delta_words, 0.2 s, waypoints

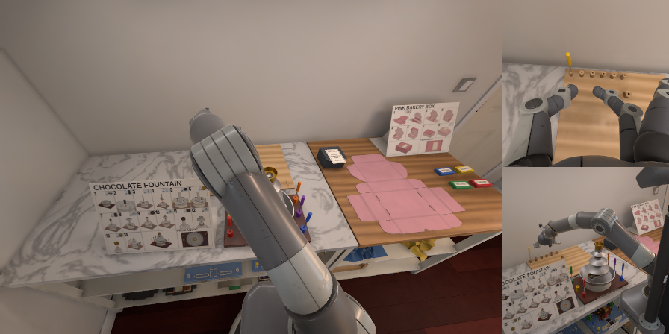R -184 569 778, -6 71 70, 99 -3 11, 26, tips 0 -26 175, 30 124 157, 0 24 178, -30 125 157. Base. Camera 781, 0 71 70, 100 0 0

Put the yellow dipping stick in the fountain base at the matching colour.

R left 36 down 14 away 36 tipaway 4 tipleft 2 open 1t500499500i500499500m500500500r500499501 B500500500
